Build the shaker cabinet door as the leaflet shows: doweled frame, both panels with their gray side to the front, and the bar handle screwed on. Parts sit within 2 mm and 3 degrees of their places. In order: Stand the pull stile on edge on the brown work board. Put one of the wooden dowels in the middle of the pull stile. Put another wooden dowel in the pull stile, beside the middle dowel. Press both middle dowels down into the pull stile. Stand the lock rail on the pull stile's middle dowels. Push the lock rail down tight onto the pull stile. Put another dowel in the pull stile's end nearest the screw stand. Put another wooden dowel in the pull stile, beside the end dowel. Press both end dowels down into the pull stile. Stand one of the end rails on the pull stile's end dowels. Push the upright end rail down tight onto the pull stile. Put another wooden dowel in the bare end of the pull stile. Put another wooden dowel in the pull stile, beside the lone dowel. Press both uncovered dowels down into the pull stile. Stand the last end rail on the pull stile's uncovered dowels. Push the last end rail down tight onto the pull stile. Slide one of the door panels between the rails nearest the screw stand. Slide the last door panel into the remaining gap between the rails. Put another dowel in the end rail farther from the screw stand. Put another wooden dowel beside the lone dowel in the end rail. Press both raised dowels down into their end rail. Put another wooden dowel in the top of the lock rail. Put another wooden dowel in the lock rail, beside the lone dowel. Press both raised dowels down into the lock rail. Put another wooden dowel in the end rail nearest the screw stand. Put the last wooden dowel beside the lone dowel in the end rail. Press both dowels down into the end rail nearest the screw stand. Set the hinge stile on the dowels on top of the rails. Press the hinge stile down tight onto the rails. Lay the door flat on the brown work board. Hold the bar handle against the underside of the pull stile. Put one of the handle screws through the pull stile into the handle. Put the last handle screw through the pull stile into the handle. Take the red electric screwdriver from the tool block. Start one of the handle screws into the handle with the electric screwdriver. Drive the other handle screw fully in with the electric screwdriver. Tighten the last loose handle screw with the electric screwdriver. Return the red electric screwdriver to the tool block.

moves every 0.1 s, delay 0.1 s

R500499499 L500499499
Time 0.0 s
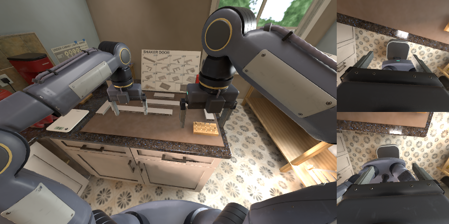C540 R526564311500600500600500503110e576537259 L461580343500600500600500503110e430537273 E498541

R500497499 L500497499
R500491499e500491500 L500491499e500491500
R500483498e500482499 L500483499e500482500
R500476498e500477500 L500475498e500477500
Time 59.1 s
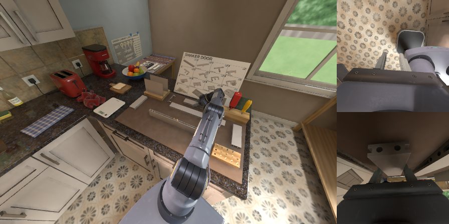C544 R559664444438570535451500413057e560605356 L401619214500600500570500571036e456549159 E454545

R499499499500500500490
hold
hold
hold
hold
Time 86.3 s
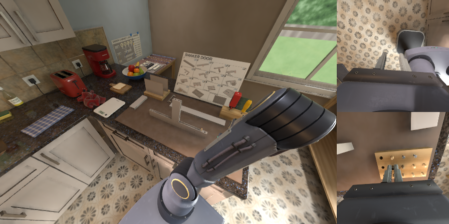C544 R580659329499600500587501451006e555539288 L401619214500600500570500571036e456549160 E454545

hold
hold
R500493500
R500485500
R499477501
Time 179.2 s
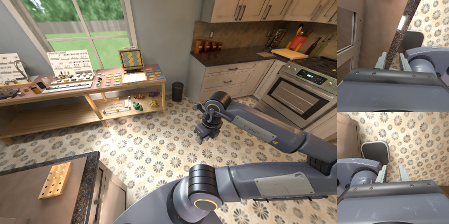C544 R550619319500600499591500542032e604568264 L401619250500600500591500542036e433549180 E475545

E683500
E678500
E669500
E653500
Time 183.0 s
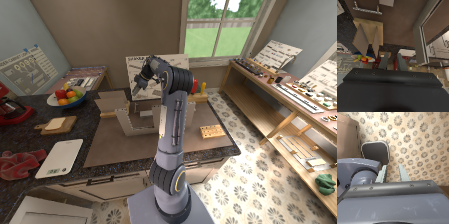C544 R585619180499600500541500409032e530568126 L443607403436575485522499403024e508550340 E565545

L470540530499504506500
L472542531500504506500
L474541528501504505500
L475537519501503503500
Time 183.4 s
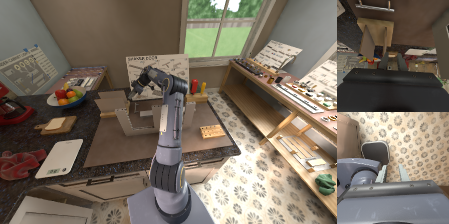C544 R585619180499600500541500409032e530568126 L431623416429569486518498402024e506567355 E565545

L475532510501502502500
L478524502
L483517498e495512506
L491508498
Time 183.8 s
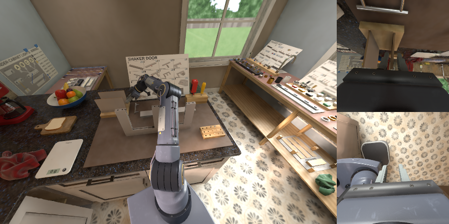C544 R585619180499600500541500409032e530568126 L421637421426567488515499401024e501578362 E565545

hold
L500499499
hold
hold
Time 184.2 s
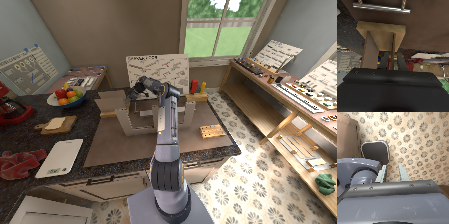C544 R585619180499600500541500409032e530567126 L418639421426567489515500401024e501580363 E565545

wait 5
L501499499
hold
hold
hold
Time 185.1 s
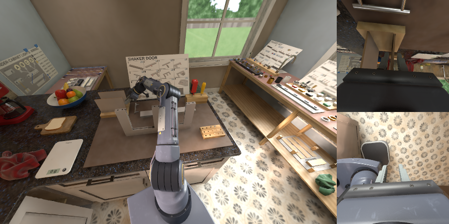C544 R585619180499600500541500409032e530567126 L419639421426567489515500401024e501579363 E565545

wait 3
L497502497500501500500
L493506496
L489510496
L487512496
L487511497
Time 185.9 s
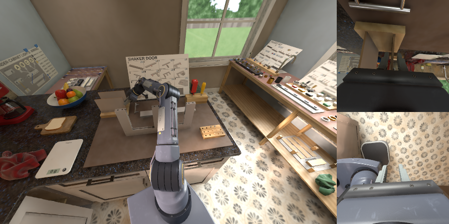C544 R585619180499600500541500409032e530567126 L416642420426567490514500401024e500580363 E565545

L489509497
L494505498
hold
hold
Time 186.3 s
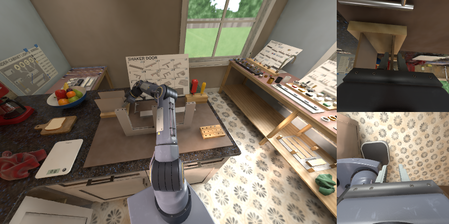C544 R586619180499600500541500409032e530568126 L412646419426567489514500401024e498582364 E565545

L500498499501500500476
hold
L500499499
hold
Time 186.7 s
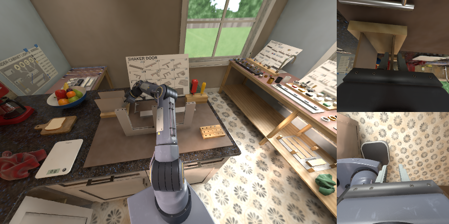C544 R585619180499600500541500409032e530567126 L412646419426567490514500401024e498582364 E565545

hold
hold
hold
hold
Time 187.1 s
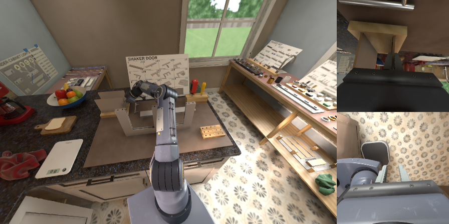C544 R585619180499600500541500409032e530567126 L412646419426567490514500401006e498582364 E565545

hold
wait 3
L500491499
L500482499
L501470499
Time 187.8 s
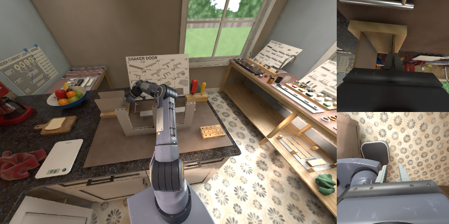C544 R585619180499600500541500409032e530567126 L412644419427567490514500401006e498582364 E565545

L505465499502498500500
L513465499506494498500
L520468497510489496500
L524470496512487495500
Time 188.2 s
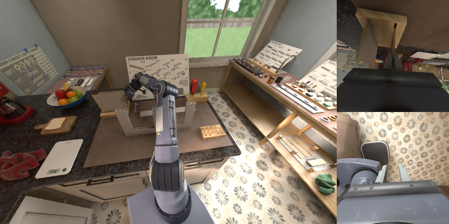C544 R586619180499600500541500409032e530567126 L415631419429570490520506402006e498575361 E565545

L524469497513487495500
L524468496513486495500
L525468495512486496500
L524468495512486497500
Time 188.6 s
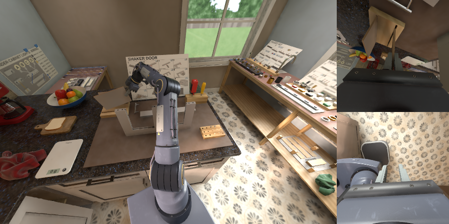C544 R585619180499600500541500409032e530567126 L426618418437577490540521411006e499567356 E565545

L524466495513486497500
L523465494513486498500
L523466494512486499500
L523465493512485499500
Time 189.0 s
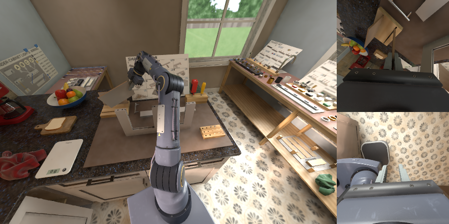C544 R585619180499600500541500409032e530567126 L436604416442581492558534426006e502560350 E565545

L522466493513486499500
L521465492513486499500e509486485
L521466491513486500500e509488487
L521466491513486500500
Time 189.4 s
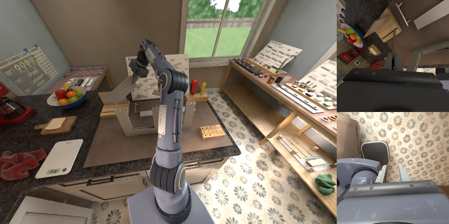C544 R585619180499600500541500409032e530568126 L445591413445584496572545447006e505553344 E565545

L521466491513486500500
L519467490513486501500
L520468490513485501500
L519469489513486501500
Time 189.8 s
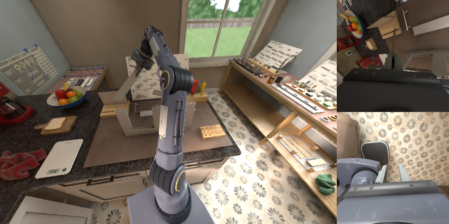C544 R585619180499600500541500409032e530567126 L453577409445584501581553473006e507548337 E565545

L519470489513486501500
L519470489514486500500
L518472488513487500500
L518473487513487501500
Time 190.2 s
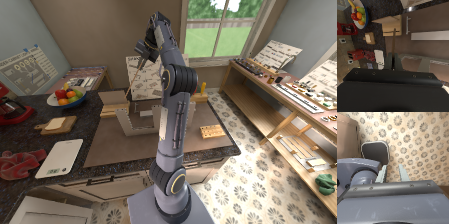C544 R585619180499600500541500409032e530567126 L461564405445583507583555501006e508543330 E565545

L518474487514486501500
L517476487514486500500
L517477486514487500500
L517479486514487500500
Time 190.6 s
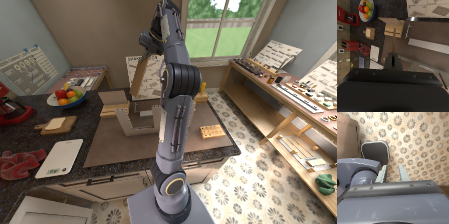C544 R585619180499600500541500409032e530567126 L469554400443581512580552528006e509540323 E565545

L517481486513487500500e506494483
L517482486513487500500e508494484
L517483485514486500500e507494482
L517485484514486500500e507495481
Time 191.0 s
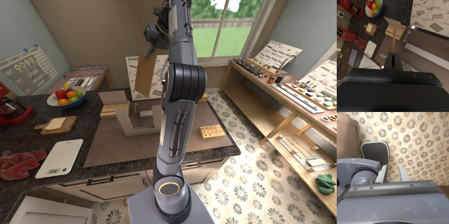C544 R585619180499600500541500409032e530568126 L476547394440578518573544552006e510537315 E565545

L516487483514487499500e509496480
L516489483514487499500
L517490483514487499500
L517492483514487499500
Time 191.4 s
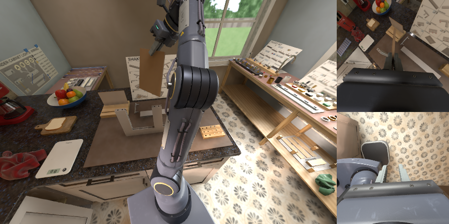C544 R585619180499600500541500409032e530567126 L483542387438575522561529573006e513535307 E565545

L516494483514487498500
L515497483514487498500
L516499482514487497500
L516501481514487497500
